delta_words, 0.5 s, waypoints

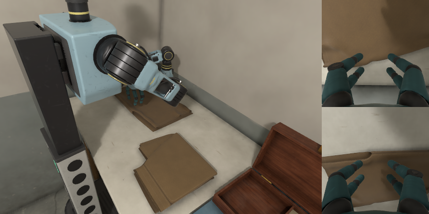R -120 583 896, 0 100 0, -57 0 82, 53, tips 19 -35 131, 19 34 131, -19 35 131, -19 -35 131. L 48 584 1021, 0 100 0, -57 0 82, 53, tips 18 35 132, 19 -34 131, -19 -34 131, -19 35 131. Base. Camera 669, 2 57 82, 100 -4 0

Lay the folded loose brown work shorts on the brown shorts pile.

R right 2 down 65 away 7 ccw 1 open 1t500500501i500501500m500501500r500499500 L left 1 down 65 ccw 1 open 1t500500500i500499500m500500500r500501500 B500500500
